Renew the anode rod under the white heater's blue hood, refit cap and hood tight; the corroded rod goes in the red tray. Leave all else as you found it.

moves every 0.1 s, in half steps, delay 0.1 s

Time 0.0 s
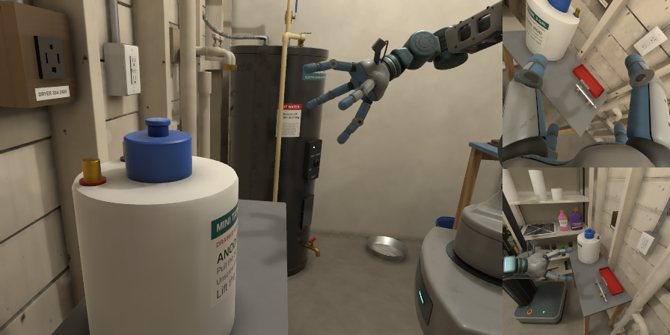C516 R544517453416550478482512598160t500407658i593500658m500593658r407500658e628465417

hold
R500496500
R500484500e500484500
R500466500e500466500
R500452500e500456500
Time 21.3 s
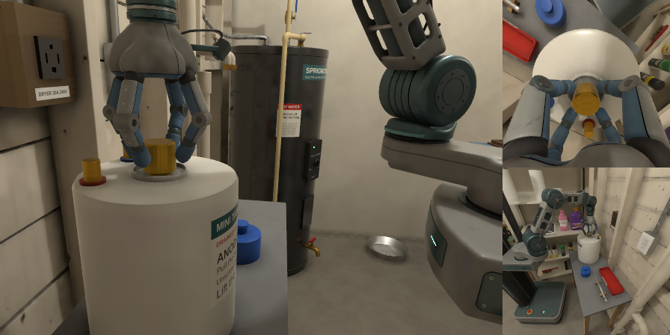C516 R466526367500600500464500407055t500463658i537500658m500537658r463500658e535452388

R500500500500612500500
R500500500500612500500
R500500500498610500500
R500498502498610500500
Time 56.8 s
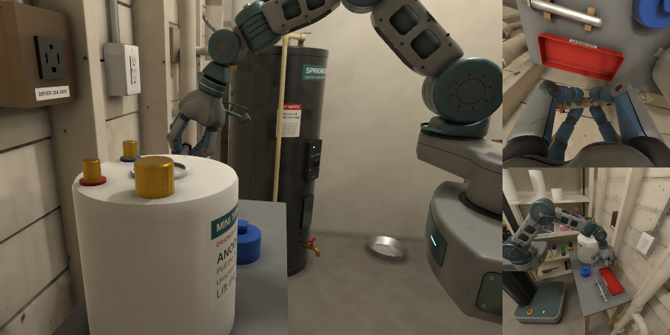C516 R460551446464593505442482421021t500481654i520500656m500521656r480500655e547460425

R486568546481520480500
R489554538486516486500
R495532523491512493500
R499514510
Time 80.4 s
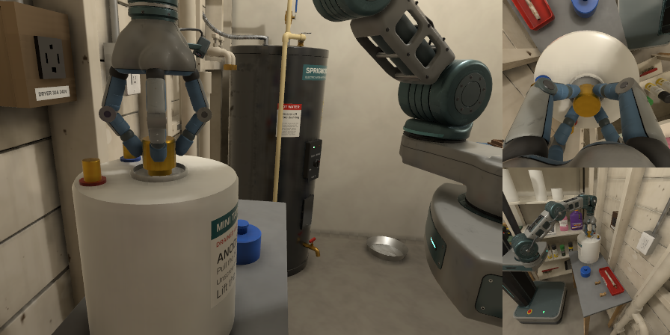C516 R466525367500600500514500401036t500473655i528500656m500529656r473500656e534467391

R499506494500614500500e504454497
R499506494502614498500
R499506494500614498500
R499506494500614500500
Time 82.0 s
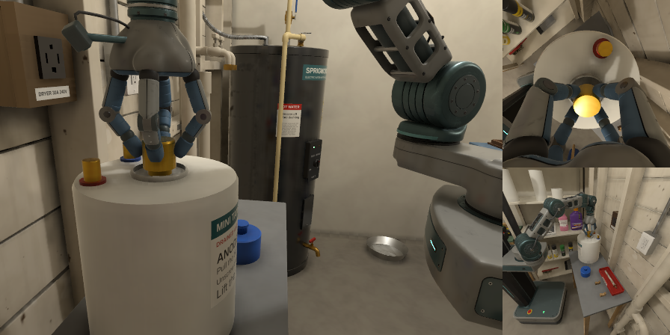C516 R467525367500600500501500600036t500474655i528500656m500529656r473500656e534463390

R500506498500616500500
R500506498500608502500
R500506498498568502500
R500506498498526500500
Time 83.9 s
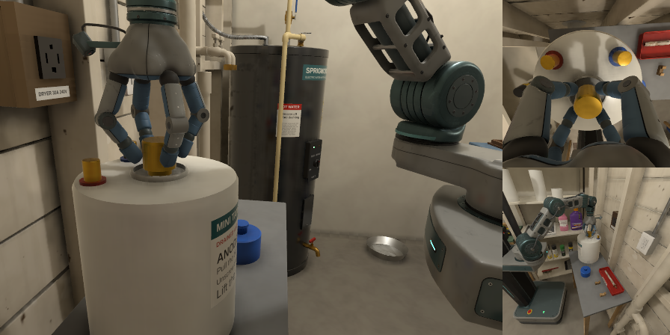C516 R466526366500600500580500559047t500468656i533500657m500534657r467500657e535461390

R500498500500434500500t500498501i502500500m500501500r497500500
R500498500500404500500t500496501i502500500m500502500
R500500500500392500500r498500500
R500500502500390500500i502500501
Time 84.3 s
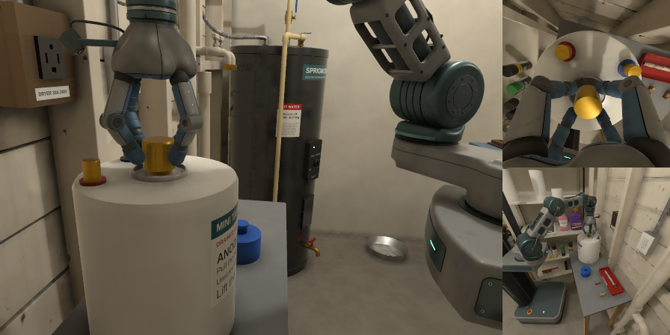C516 R466526366500600500551500586049t500466656i535500657m500535657r465500657e535461390

R500500502500390500500t500499501
R500498500500390500500t500499501m500501501
R500498500500390500500e498506500
R500500500500390500500
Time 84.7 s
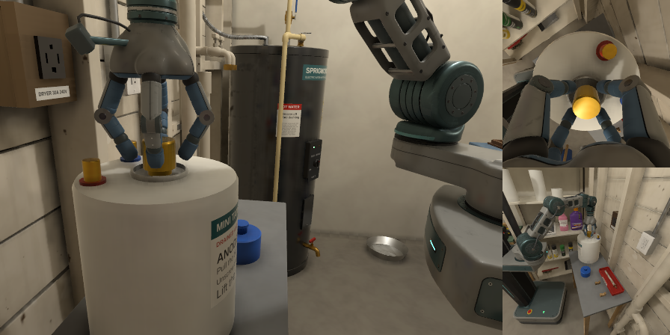C516 R466526367500600500473500596053t500464657i537500658m500536657r464500657e535460390

R502500502500390500500
R500498500500390500500
R500498500500390500500
R500500500500392500500
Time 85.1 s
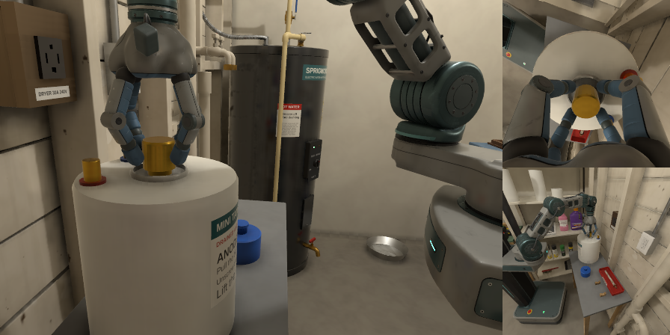C516 R466526367500600500412500548054t500463658i537500658m500537658r464500657e535461390

R500500500502392500500
R500500500502390500500
R500500498500390500500e500500500
R500500500500390500500
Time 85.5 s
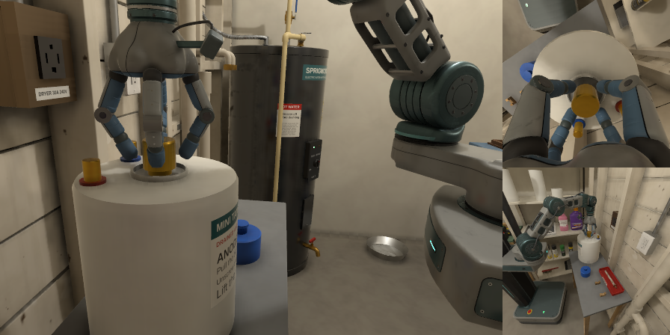C516 R466526367500600500404500471054t500463658i537500658m500537658r464500657e535461390

R500498502500390500500
R500498500500390500500
R500500500500392500500
R500500500500392500500e498506500
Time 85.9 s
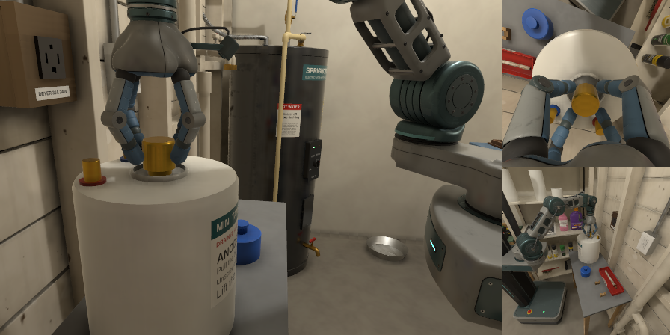C516 R466525367500600500455500411054t500463658i537500658m500537658r464500657e535460390

R500500500502390500500
R500500500502390500500
R500498500500390500500
R500498500500414500500e502502500
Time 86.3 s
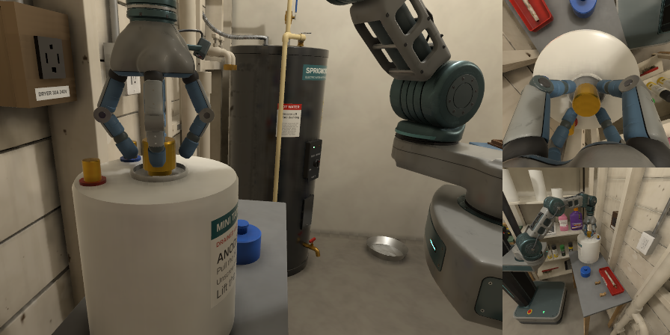C516 R466525367500600500532500405054t500463658i537500658m500537658r464500657e535461390

R500500500500456500500
R502500500
hold
hold
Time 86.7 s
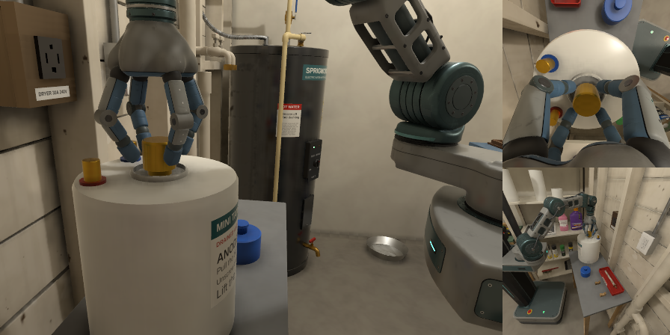C516 R466525367500600500566500425054t500463658i537500658m500537658r464500657e535461390

Rt500505500i494500500m500494500r504500501
hold
Rt500505500i494500500m500494500r504500501
Rt500505500i494500500m500494500r506500500
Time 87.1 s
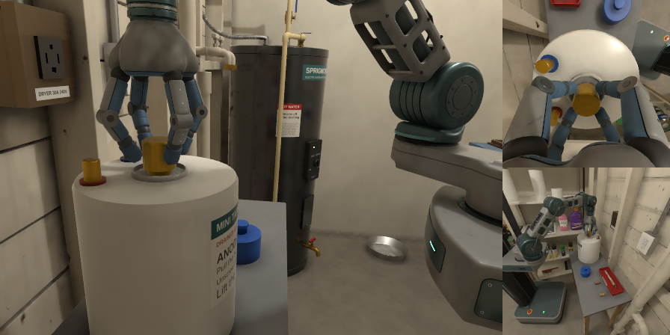C516 R466525367500600500566500425047t500467658i533500658m500533658r466500658e535461390

Rt500501500i499500500m500494500r506500500
Rm500499499r506500499
Rt500510496i484500494m500485494r514500494
Rt500527487i461500478m500463478r536500479
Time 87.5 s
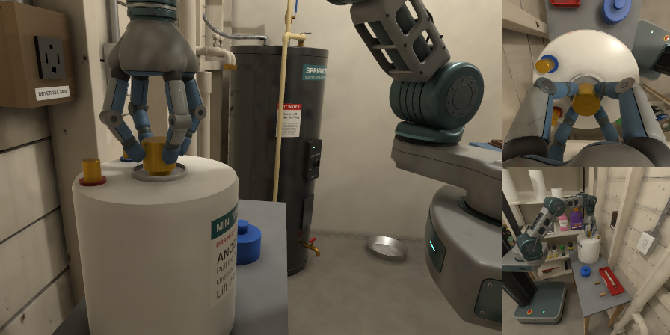C516 R466525367500600500566500424042t500469658i531500658m500530658r471500658e535461390

R500500500500508500500t500534481i451500467m500453467r546500468
R500500500500546500500t500536478i448500461m500450461r550500462
R500498500500586500500t500537476i447500457m500448457r552500458
R500498500500608500500t500539474i445500453m500446453r553500454
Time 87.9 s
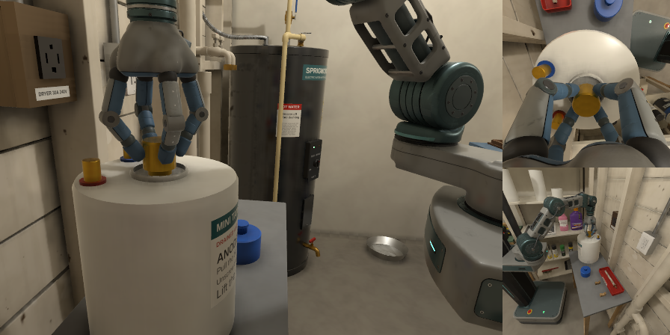C516 R466525367500600500547500412037t500472657i529500657m500528657r472500657e535461390

R500498500500612502500t500541471i443500447m500444448r556500448e500500498
R500498500500614502500
R500498500500614500500
R500498498500614500500
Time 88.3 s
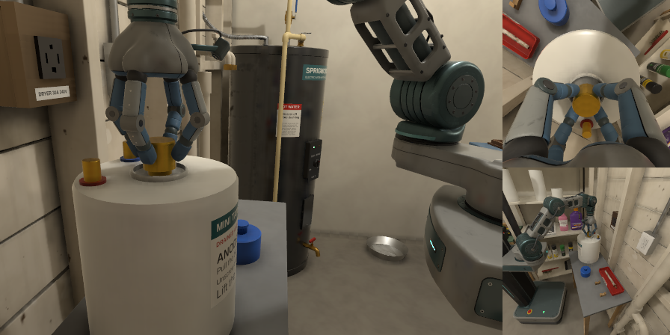C516 R466526367500600500469500405037t500472656i528500657m500527657r473500657e535461390

R500498498500612500500e500504500
R500498498500612500500
R500498498500612500500
R500498498502614500500e499504494
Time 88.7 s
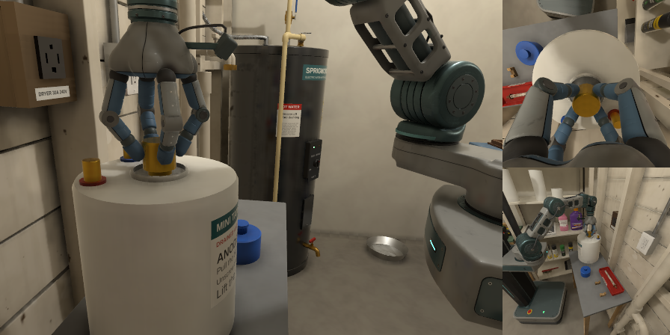C516 R466526367500600500409500458037t500472656i528500657m500527657r473500657e535461390

R500498498500614500500
R500500498500614500500
R500500498500612500500
R500498498500612500500
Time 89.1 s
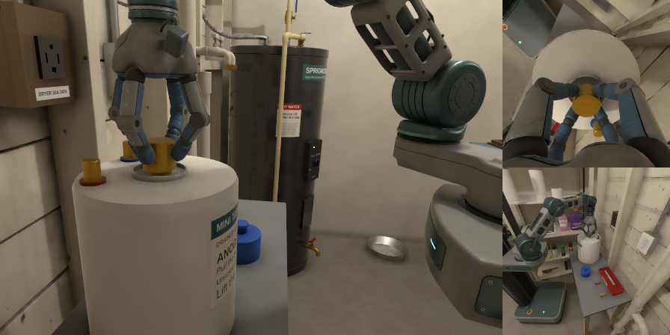C516 R466526367500600500408500539037t500472656i528500657m500527657r473500657e535462390

R500500498500612500500
R500500498500614500500
R498500498500614500500
R498500498500612500500e496510499
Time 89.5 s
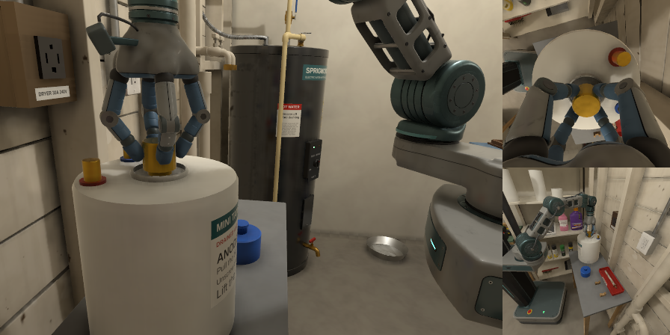C516 R467526367500600500465499594037t500472656i528500657m500528657r473500657e535461390

R498500498500612500500
R498500498498614500500
R498500498498614500500
R498500498500612500500
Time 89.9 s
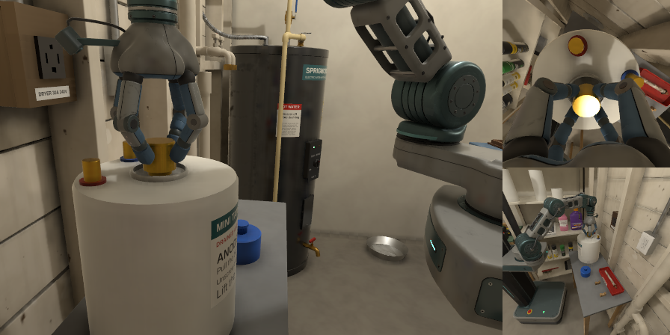C516 R467526367500600500545500589037t500472656i528500657m500528657r473500657e535462390

R498500498500604500500
R498500498500568502500t500540473m501443447
hold
hold
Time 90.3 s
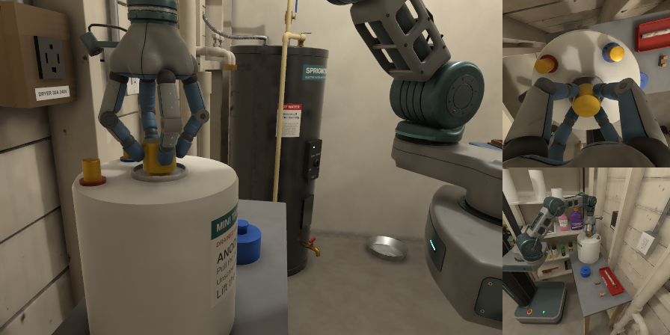C516 R467526367500600501588500548037t500472656i528500657m500528657r473500657e535461390

R498500498498500500500
hold
hold
hold
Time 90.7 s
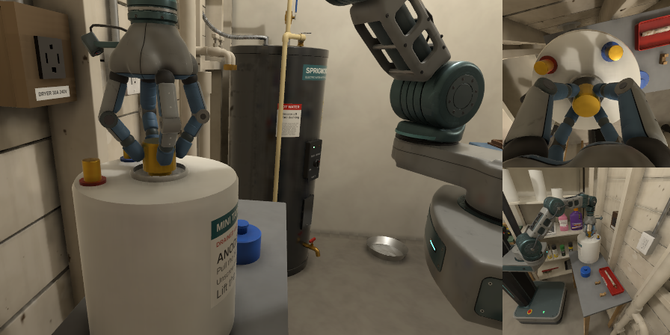C516 R467526367500600500588500547037t500472656i528500657m500528657r473500657e535461390

Rt500522489i464500479m501465479r535500479
Rt500499500i499500500m500499500r499500500
Rt500498500i502500500m500502500r498500500
Rt500496500i504500500m500504500r496500500
R498500500t500494500i506500499m500507499r493500499
Ri506500499m500507499r493500499
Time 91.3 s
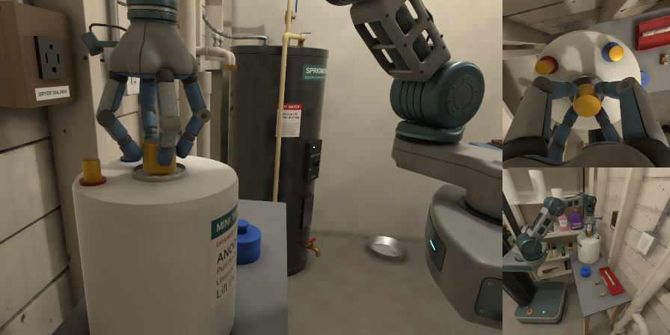C516 R466526367500600500588500547045t500468656i533500658m500532658r469500657e535461390

Rt500497501i504500500m500505500r495500500
Ri501500500m500501500
R500500500500476500500
R500500500500432500500
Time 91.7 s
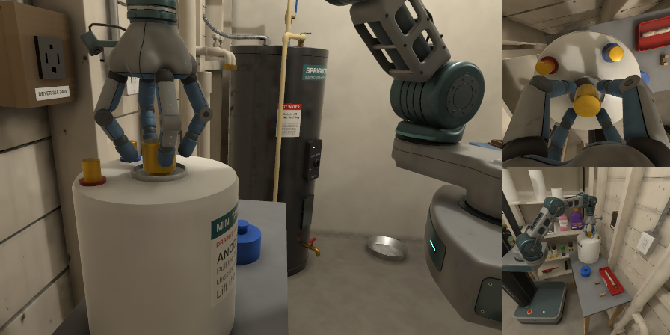C516 R466526367500600500587500549055t500464657i537500657m500537657r463500657e535461390

R500500500500400500500
R502500500500390500500
R502500500500388500500
R500500500500388500500e500504500
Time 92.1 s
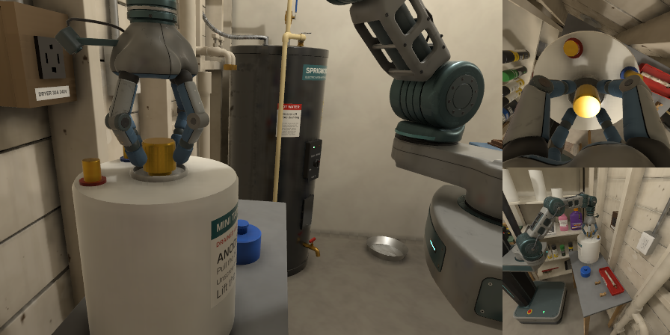C516 R466526367500600500535500594054t500464657i537500657m500537657r463500657e535461390

R500500500500388500500
R500500500500390500500
R500498500500390500500
R500498500500388500500
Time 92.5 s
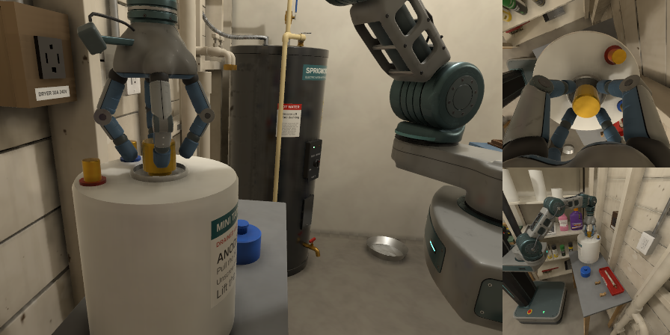C516 R466526367500600500456500590054t500464657i537500657m500537657r463500657e535461390

R500500500500388500500
R500500500500388500500
R500500500500390500500
R500500500500390500500
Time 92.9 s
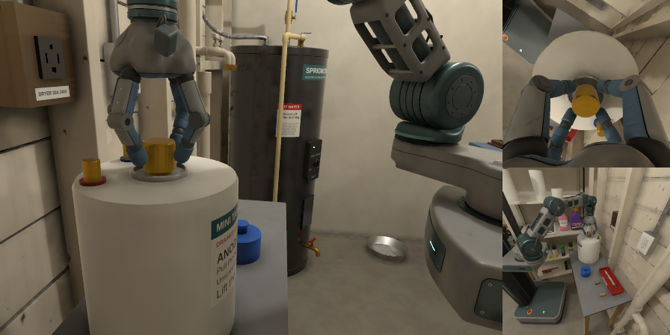C516 R466526367500600500404500530054t500464657i537500657m500537657r463500657e535461390

R500500502502388500500
R500500502502388500500e499508496
R500500498500388500500
R500500500500390500500
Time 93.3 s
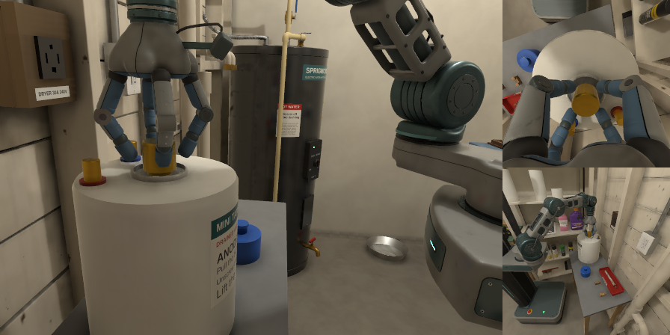C516 R466526367500600500413500451054t500464657i537500657m500537657r463500657e535461390

R500500500500390500500
R500500500500388500500
R500500500500388500500
R500498500500388500500
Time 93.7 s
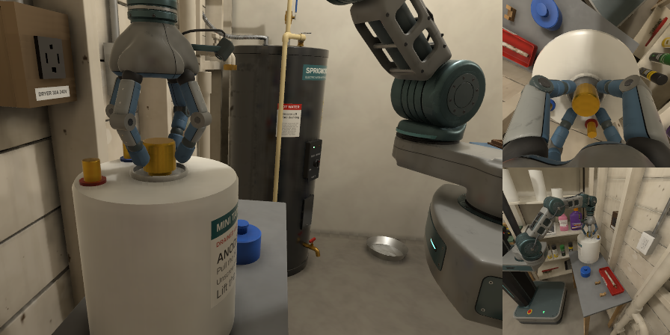C516 R466526367500600500475500403054t500464657i537500657m500537657r463500657e535461390

R500498498500388500500
R500500500500390500500
R500500500500414500500
R500500500500456500500
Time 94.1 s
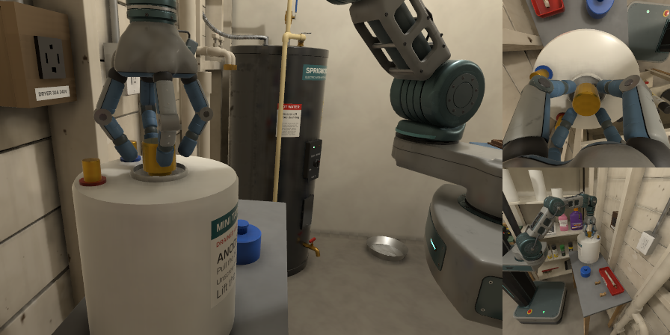C516 R466526367500600500552500414054t500464657i537500657m500537657r463500657e534461390

hold
hold
Rt500505500i495500500m500496500r504500500
hold
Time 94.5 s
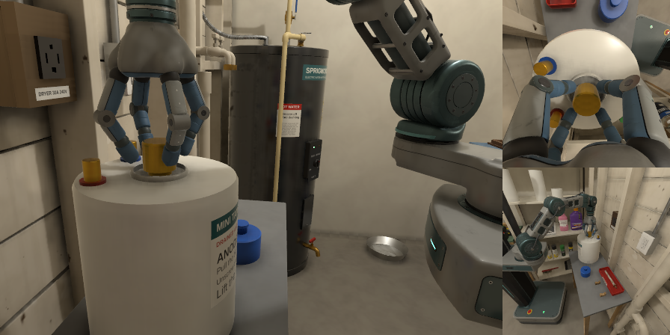C516 R466526367500600500561500421054t500464657i537500657m500537657r463500657e534461390

Rt500505500m500496500r504500500
Rt500505500i495500500m500496500r504500500
Rt500505500m500496500r504500500
Rt500499500i501500500m500496500r504500500
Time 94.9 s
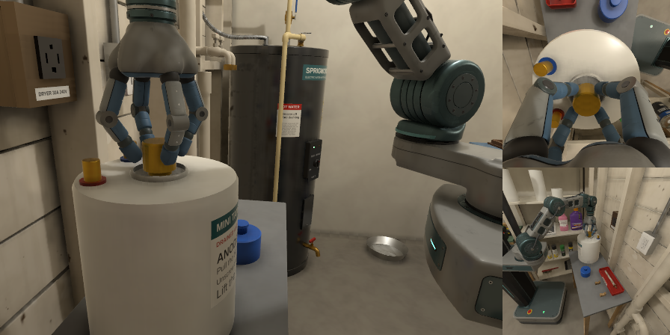C516 R466526367500600500561500421043t500470658i532500658m500532657r468500657e534461390

Rm500501500r504500500
Rm500501500r504500500
Rt500509497i487500496m500488496r511500496
Rt500527487i462500480m500463480r535500480
Rt500539475i446500458m500447458r551500457
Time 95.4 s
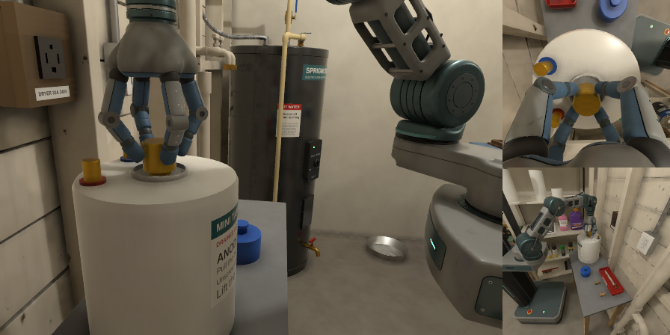C516 R466526367500600500561500421041t500470657i532500657m500530657r472500657e534461390

Rt500542471i443500450m500444450r555500449
R502498500500508502500m500445450
R502498500502544502500t500540472r554500450e505504495
R502498500502584500500
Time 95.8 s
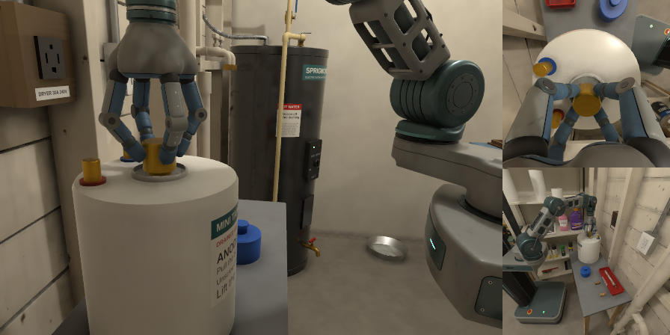C516 R466526367500600500559500419037t500472656i529500657m500528657r474500656e535461390

R502498500500606500500
R502498500500612500500
R502498500500612500500
R502498498500610500500
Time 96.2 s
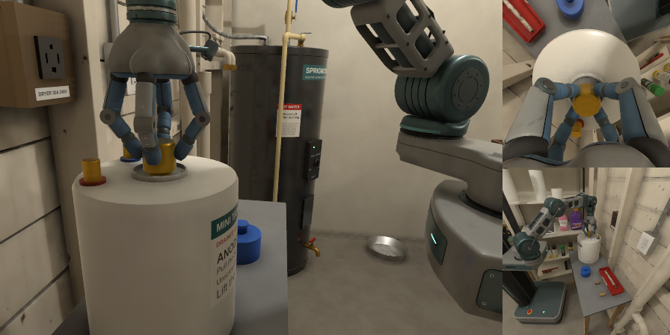C516 R466526367500600500494500400037t500472656i529500657m500528656r474500656e534462390

R502498498500610500500
R502498498502610500500e503500493
R502498498502612500500
R501496496500612500500
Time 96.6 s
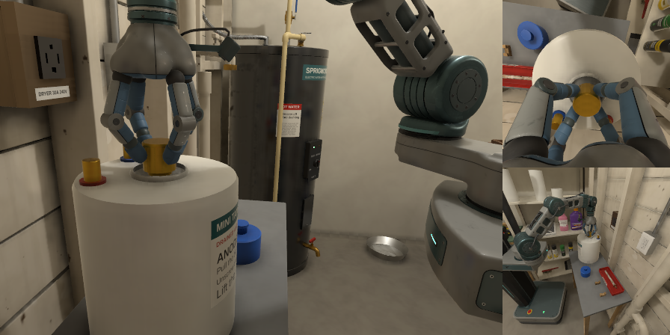C516 R466526367500600500424500435037t500472656i529500657m500528656r474500656e535461390

R501498496500610500500
R499498496500610500500e498502498
R499496496500610500500
R499496496500610500500
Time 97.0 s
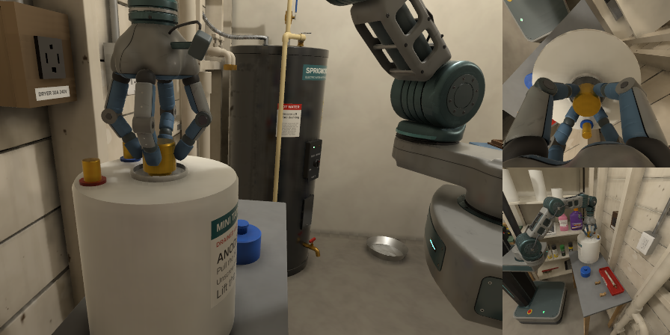C516 R466526367500600500401500510037t500472656i529500657m500528656r474500656e535461390

R499496496500610500500e498504498
R497496496500610500500
R497496496500610500500
R497496496500610500500
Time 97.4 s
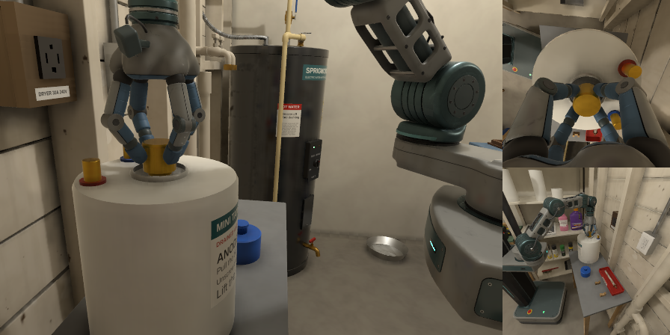C516 R467526367500600500438500578037t500472656i529500657m500528656r474500656e535462390

R497496496500610500500
R497496496500612502500e498506502
R496496499500612502500
R496496499498610502500
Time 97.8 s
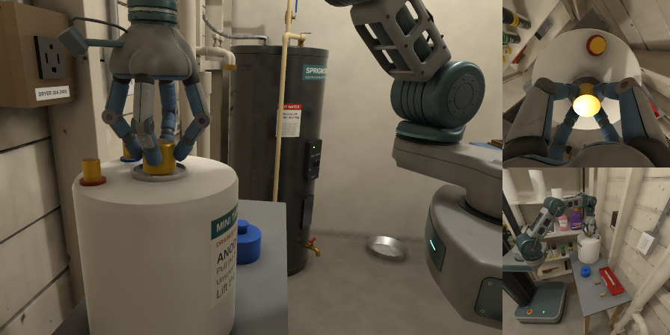C516 R467526367501600501514499599037t500472656i529500657m500528656r474500656e535462390

R496496499498610500500
R496496499500604502500
R498496498500566502500
R498496500498526502500
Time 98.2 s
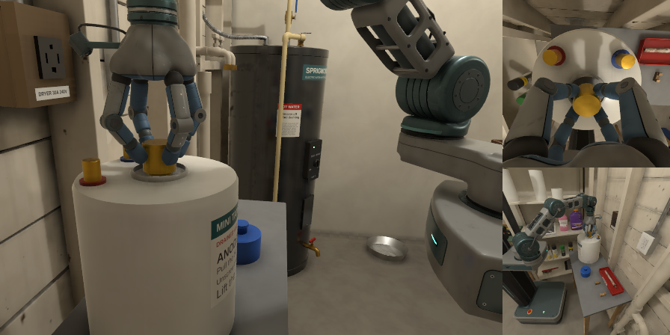C516 R467526367501600501580499560037t500472656i529500657m500528656r474500656e535463390

hold
hold
hold
Rt500522489i465500480m499466480r533500480
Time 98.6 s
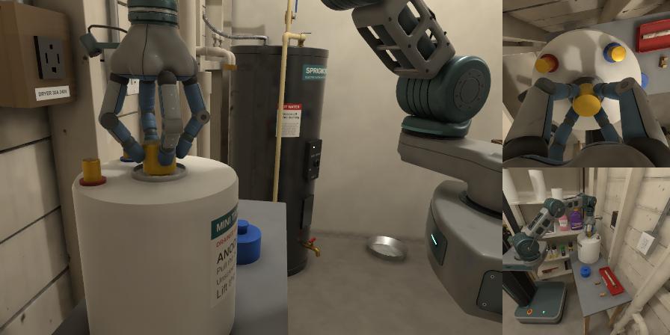C516 R467526367500600500586500551037t500472656i530500657m500528657r473500656e535463390

Rt500499500i501500500m500501500r501500500
Rt500498500i502500500m500502500r498500500
Rt500496500i504500500m500504500r496500500
Rt500495500i505500500m500505500r493500500
Rt500495501i505500500m500505500r492500500
Ri503500500r495500500
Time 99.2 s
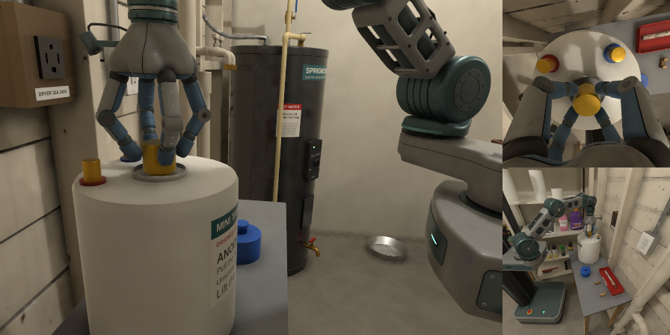C516 R466526367500600500586500551047t500467656i534500657m500533657r468500657e535463390

hold
R500500500500476500500t500499500
R500500500500434500500
R500500500500404500500t500499500
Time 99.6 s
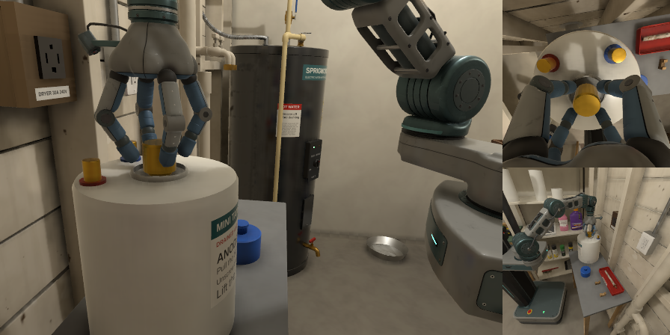C516 R466526367500600500583500556053t500464657i537500657m500536657r463500657e535463391

R500500500502394500500
R500500500502392500500
R500500498500390498500e496498501
R500500500500390498500
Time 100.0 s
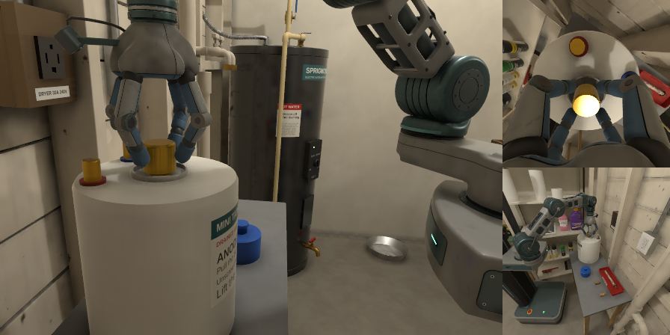C516 R466526367500600500524500597054t500463657i537500657m500537657r463500657e535462390

R500498502500392500500
R502498500500392500500e500500498
R500498498500392500500
R498500500500392500500
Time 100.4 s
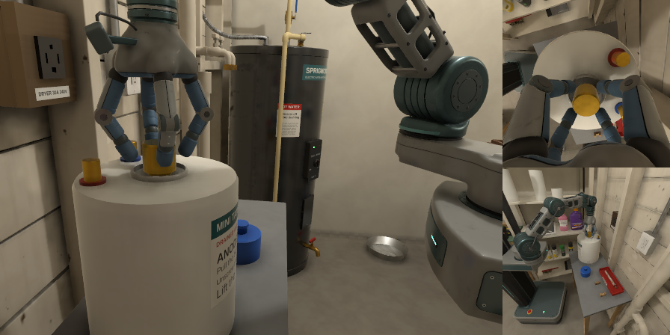C516 R467526367500600500448500585054t500463657i537500657m500537657r463500657e535462390

R500500500500392500500e500504500
R502500500500392500500
R500500500500392500500
R500500500500392500500
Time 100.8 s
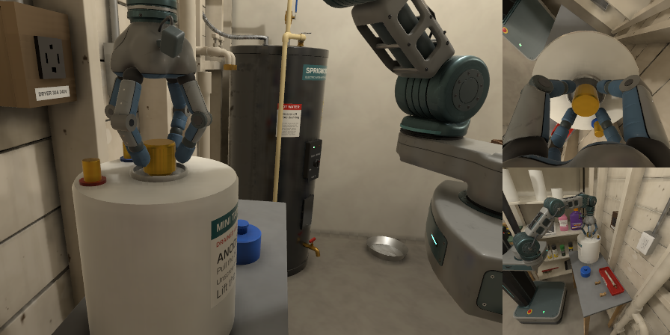C516 R466526367500600500403500523054t500463657i537500657m500537657r463500657e535462390

R500500500500392500500
R500500500500392500500e498502500
R500500500500392500500
R500500500502392500500
